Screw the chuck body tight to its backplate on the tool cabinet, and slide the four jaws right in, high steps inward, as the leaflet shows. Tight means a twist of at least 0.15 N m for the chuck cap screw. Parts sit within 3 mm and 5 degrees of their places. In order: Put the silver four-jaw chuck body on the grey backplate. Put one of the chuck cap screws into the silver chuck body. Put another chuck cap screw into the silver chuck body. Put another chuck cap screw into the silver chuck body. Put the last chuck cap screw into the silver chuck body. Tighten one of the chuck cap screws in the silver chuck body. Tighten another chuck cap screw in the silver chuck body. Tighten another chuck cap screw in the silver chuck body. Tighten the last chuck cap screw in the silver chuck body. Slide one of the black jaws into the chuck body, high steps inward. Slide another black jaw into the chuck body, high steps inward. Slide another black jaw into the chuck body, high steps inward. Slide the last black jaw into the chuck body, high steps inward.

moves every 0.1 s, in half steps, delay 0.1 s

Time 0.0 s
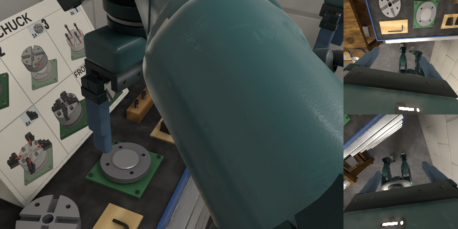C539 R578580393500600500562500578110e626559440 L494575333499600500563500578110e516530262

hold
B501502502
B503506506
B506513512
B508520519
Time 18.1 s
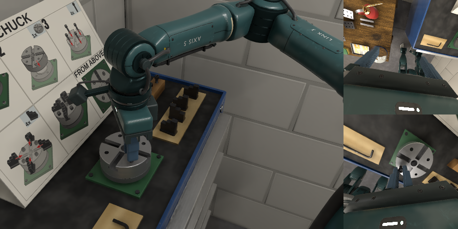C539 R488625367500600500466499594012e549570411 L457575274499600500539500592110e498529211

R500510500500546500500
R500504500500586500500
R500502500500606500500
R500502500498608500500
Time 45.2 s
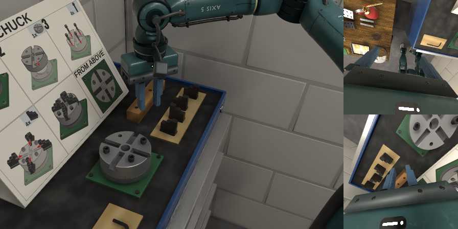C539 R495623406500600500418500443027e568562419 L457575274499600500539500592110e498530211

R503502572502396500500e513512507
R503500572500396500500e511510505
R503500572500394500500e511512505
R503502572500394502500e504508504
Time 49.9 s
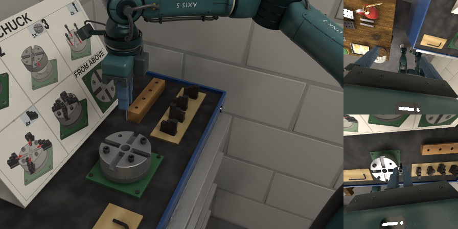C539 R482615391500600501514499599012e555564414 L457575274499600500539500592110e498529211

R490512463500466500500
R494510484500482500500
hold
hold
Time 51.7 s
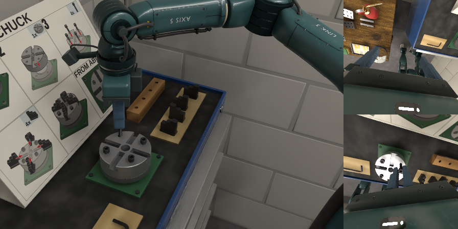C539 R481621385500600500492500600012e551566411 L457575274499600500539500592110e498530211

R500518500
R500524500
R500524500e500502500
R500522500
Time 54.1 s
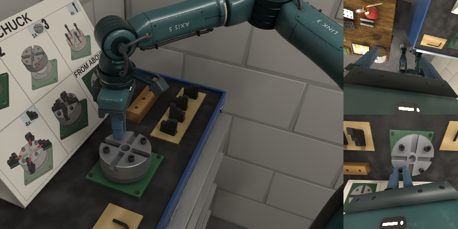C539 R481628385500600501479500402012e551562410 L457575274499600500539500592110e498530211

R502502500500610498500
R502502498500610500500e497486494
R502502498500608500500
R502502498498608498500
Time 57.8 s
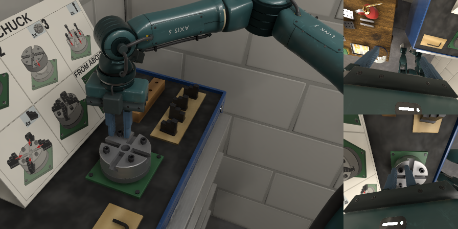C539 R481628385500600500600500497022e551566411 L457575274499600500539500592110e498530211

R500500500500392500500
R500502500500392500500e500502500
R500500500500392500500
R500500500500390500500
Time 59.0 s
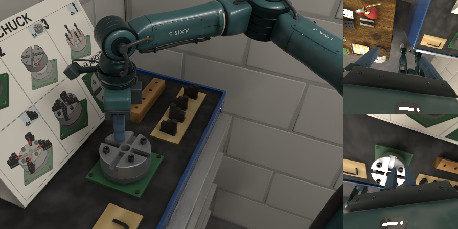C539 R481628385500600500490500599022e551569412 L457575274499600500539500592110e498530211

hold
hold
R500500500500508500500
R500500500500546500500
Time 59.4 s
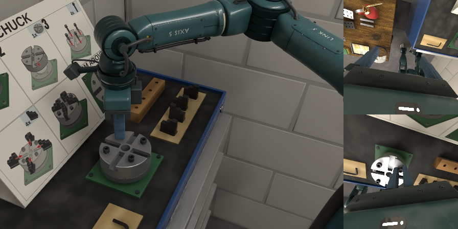C539 R481628385500600500489500599012e551569412 L457575274499600500539500592110e498530211

R500500500500588500500e500488498
R500500500500606500500
R500500500500610500500
R500500500500610500500
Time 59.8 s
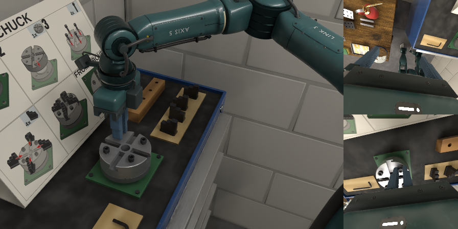C539 R481628385500600500542500591012e551568412 L457575274499600500539500592110e498530211

R500500500500610500500
R500500500500612500500
R500500500500612500500e498488496
R500500500500612500500
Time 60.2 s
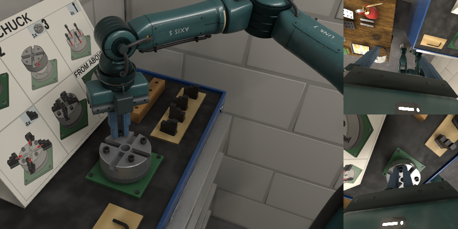C539 R481628385500600501595500532012e551567411 L457575274499600500539500592110e498530211

R500500500500612500500
R500500500500610500500
R500500500500610500500
R500500500500612500500e502488498
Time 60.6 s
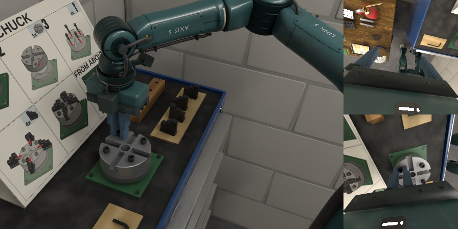C539 R481628385500600501588500452012e550565411 L457575274499600500539500592110e498530211

R500500500500612500500
R500500500500612500500
R502500500498610500500
R502500500500610500500e502488498
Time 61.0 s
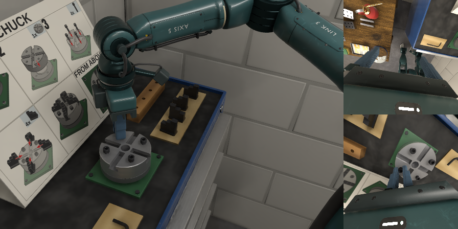C539 R480628385500600501524501403012e550563410 L457575274499600500539500592110e498530211

R502500500500610500500
R502500500500610500500
R502500498500612500500
R502500498500610500500e497486494
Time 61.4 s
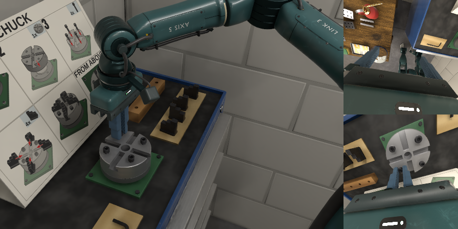C539 R481628385500600501445500416012e551561410 L457575274499600500539500592110e498530211

R500500498498610500500
R500500498498610500500
R500500498500610500500
R500500498500610500500e497484492
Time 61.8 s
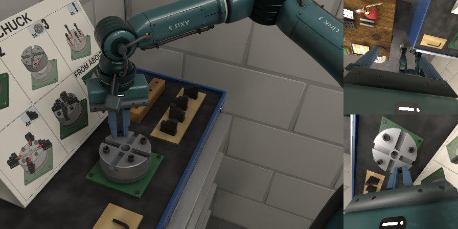C539 R481628385500600501401500483012e550559409 L457575274499600500539500592110e498530211

R500500498498610500500
R500502498498612500500
R500502498500604500515
R500500498500564500510
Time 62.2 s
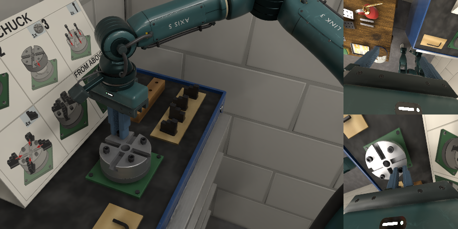C539 R481628385500600501421500561012e550556408 L457575274499600500539500592110e498530211

R500500500500524500500
hold
R500500502500492500500
R500500500500454500500
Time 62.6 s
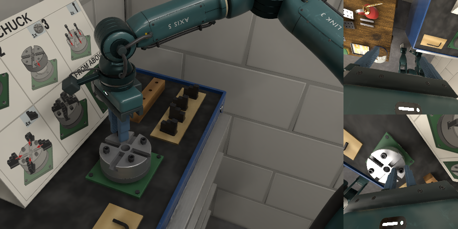C539 R481628384500600501441499581022e550555407 L457575274499600500539500592110e498530211

R500500500500412500500
R500500500500392500500e500508504
R500500500500390500500
R500500500500388500500
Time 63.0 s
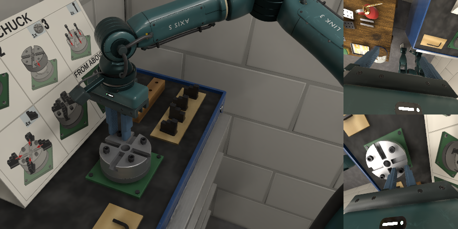C539 R481628385500600500408500540022e550557408 L457575274499600500539500592110e498530211

R500500500500388500500
R500500502500388500500
R500500502500388500500
R500500500500388500500
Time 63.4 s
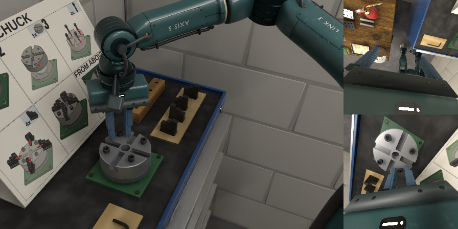C539 R481628385500600500409500459022e550560409 L457575274499600500539500592110e498530211

R498500498500388500500e500502500
R500500500500388500500
R500500500500390500500
R500500500500388502500
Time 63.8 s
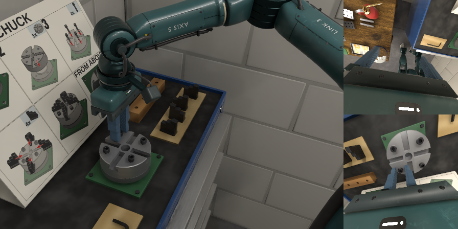C539 R481628385501600500469500405022e550562410 L457575274499600500539500592110e498530211

R500500500500388502500
R500500500500388500500
R500500500500388500500
R500500500500388500500e500502500
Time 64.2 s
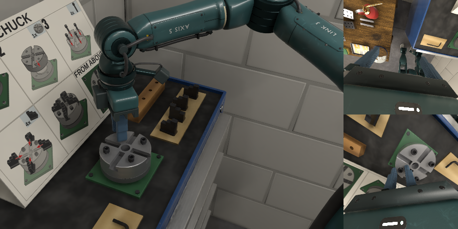C539 R481628385500600500549500413022e551564411 L457575274499600500539500592110e498530211

R500498500500388500500
R500498500500388500500
R500500500500388500500
R500502502500388500500
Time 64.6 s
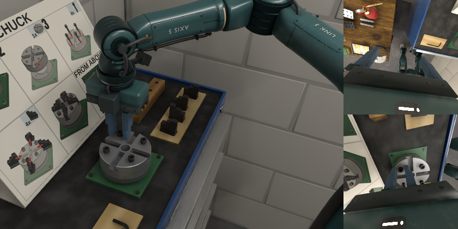C539 R481628384500600500597500477022e551566411 L457575274499600500539500592110e498530211

R500500500500388500500
R500500500500388500500e500500500
R500500500500390500500
R500500500500390500500
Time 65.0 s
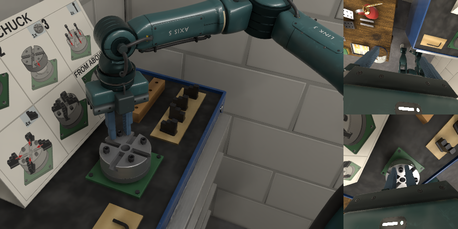C539 R481628385500600500582500557022e551567411 L457575274499600500539500592110e498530211

R500500500500388500500
R500500500500386500500
R500500500500396500500
R500500500500434500500
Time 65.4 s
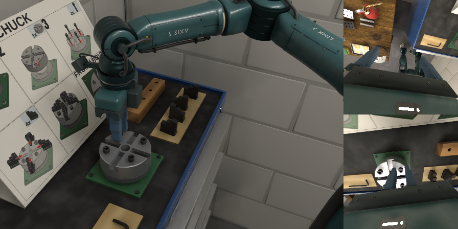C539 R481628385500600500514500599022e551569412 L457575274499600500539500592110e498530211

hold
hold
hold
R500500500500500500478
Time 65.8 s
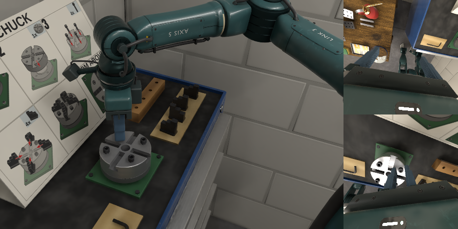C539 R481628385500600500485500599022e551570412 L457575274499600500539500592110e498530211

hold
hold
hold
R500500500500524500500e502492500
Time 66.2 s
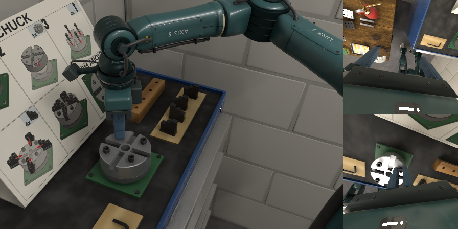C539 R481628385500600500485500599012e551570412 L457575274499600500539500592110e498530211

R500500500500568500500
R500500500500600500500
R500500500500612500500
R500500500500612500500
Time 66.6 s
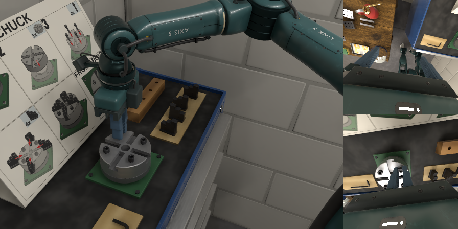C539 R481628385500600500537500593011e551569412 L457575274499600500539500592110e498530211

R500500500500612500500e500488498
R500500500500612500500
R500500500500612500500
R500500500500612500500
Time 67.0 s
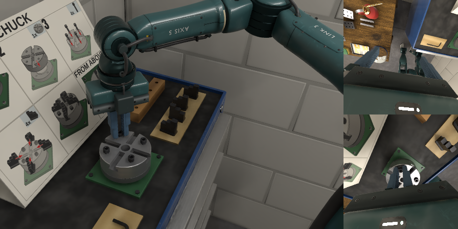C539 R481628385500600500594500535012e551567411 L457575274499600500539500592110e498529211

R500500500500612500500
R500500500500612500500e498488496
R500500500500612500500
R500500500500612500500
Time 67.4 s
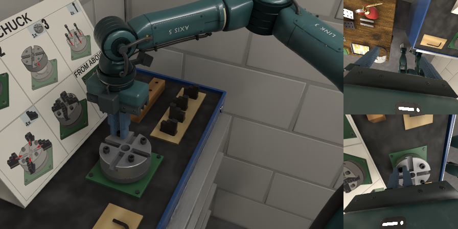C539 R481628385500600501589500455012e551565411 L457575274499600500539500592110e498529211

R500500500500612500500
R500500500500612500500
R500500500500612500500e500488496
R500500500500612500500
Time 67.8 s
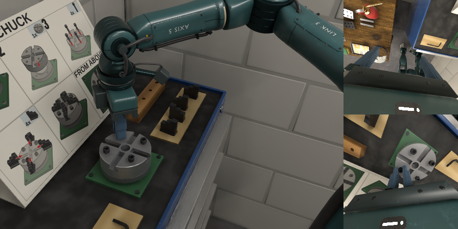C539 R481628385500600501527501404012e550564411 L457575274499600500539500592110e498530211

R500500500500612500500
R500500500500612500500
R500500500500612500500
R500500500500612500500e500486496
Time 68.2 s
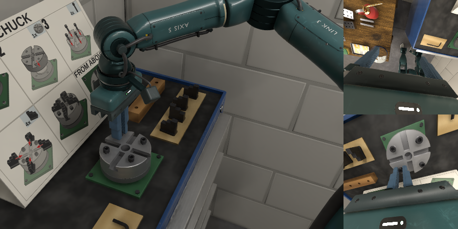C539 R481628385500600501447501415012e550562410 L457575274499600500539500592110e498530212

R500500500500612500500
R500500500500612500500
R500500500500612500500
R500500500500612500500
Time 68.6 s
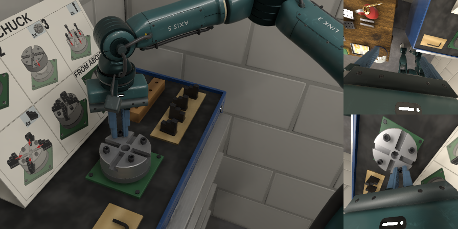C539 R481628385501600501402501482012e550560409 L457575274499600500539500592110e498529211

R500500500500612502500e501480494
R500500498500610502500
R500500498500612500500
R500500498500586500514
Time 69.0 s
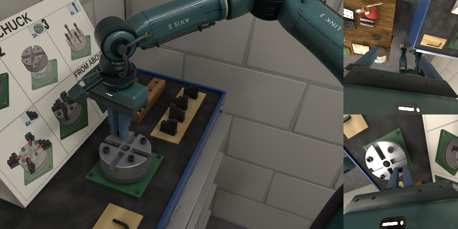C539 R481628385500600501420500560012e550556408 L457575274499600500539500592110e498530211

R500500498500544500510
R500500500
hold
R500500502500474500500
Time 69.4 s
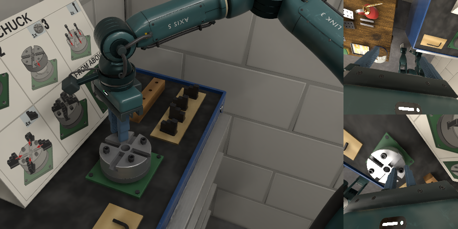C539 R481628384500600501441499581022e550555407 L457575274499600500539500592110e498530211

R500500500500430500500
R502500500500400500500
R502502500500390500500
R500500500500388500500
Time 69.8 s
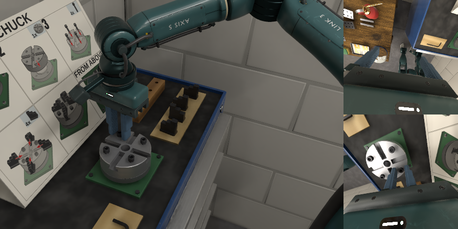C539 R481628385500600501408500540022e550557408 L457575274499600500539500592110e498530211

R500500500500388500500e498508502
R498500500500386500500
R500500500500388500500
R500500502500388500500
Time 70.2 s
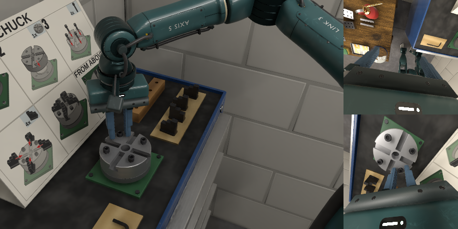C539 R481628384500600500409500458022e550559409 L457575274499600500539500592110e498529211

R500500500500390500500
R500500500502388500500
R500500500502388500500e502504502
R500500500500388500500
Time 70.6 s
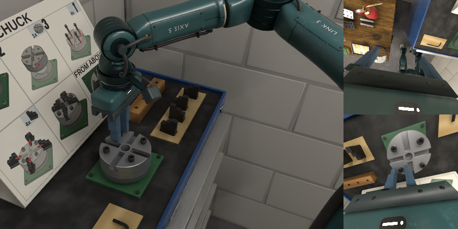C539 R481628385501600501469501405022e550562410 L457575274499600500539500592110e498530211

R500498500500388500500
R500500500500388500500
R500500500500388500500
R500500500500390500500e502502502
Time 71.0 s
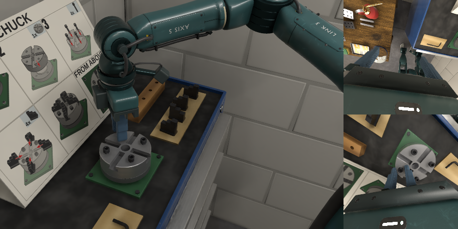C539 R481628385500600501549501413022e550564411 L457575274499600500539500592110e498530211

R500500500500388500500
R500500500500388500500
R500500500500388500500
R500500500500388498500
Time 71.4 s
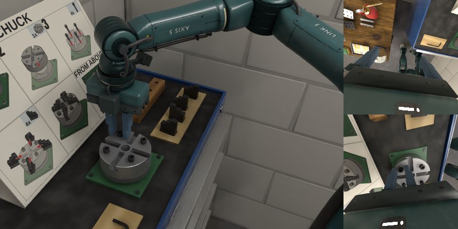C539 R481628385500600501597500477022e551566411 L457575274499600500539500592110e498530211

R500500500500388498500
R500500500500388500500e500500500
R500500500500388500500
R500500500500388500500
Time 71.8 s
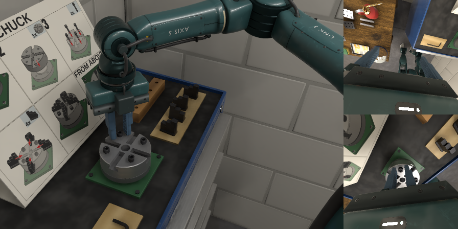C539 R481628385500600501582499557022e551567411 L457575274499600500539500592110e498530211

R500500500500388500500
R500500500500388500500
R500500500500388500500
R500500500500414500500
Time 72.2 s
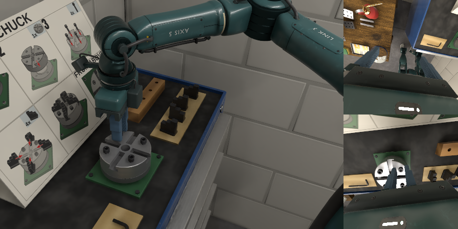C539 R481628384500600500514500599022e551569412 L457575274499600500539500592110e498530211

R500500500500458500500
hold
hold
R500500500500500500478
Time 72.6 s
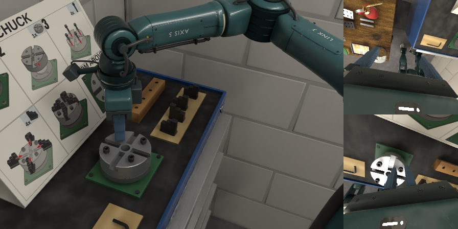C539 R481628385500600500485500599022e551570412 L457575274499600500539500592110e498530211

hold
hold
hold
R500500500500508500500e502492500
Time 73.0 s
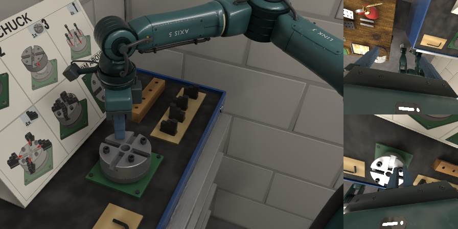C539 R481628385500600500484500599012e551570412 L457575274499600500539500592110e498530211

R500500500500546500500e500488498
R500500500500588500500
R500500500500608500500
R500500500500612500500
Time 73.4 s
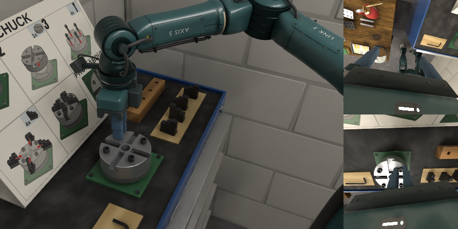C539 R481628385500600500528500596012e551568412 L457575274499600500539500592110e498530211

R500500500500612500500
R500500500500612500500
R500500500500612500500e500490498
R500500500500612500500
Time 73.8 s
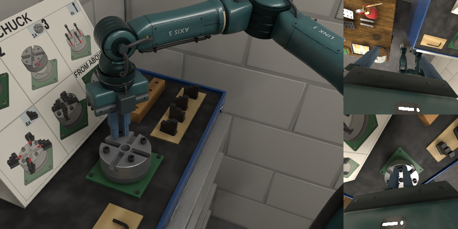C539 R481628385500600501589500545012e551568411 L457575274499600500539500592110e498530211

R500500500500612500500
R500500500500612500500
R500500500500610500500e500492498
R502500500500612500500
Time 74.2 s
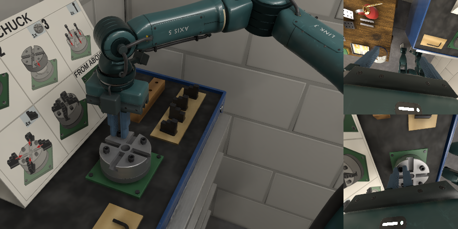C539 R481628385500600501594500465012e550566411 L457575274499600500539500592110e498530211

R502500500500614500500
R502500500500612500500e502488498
R502500500500610500500
R502500500500610500500
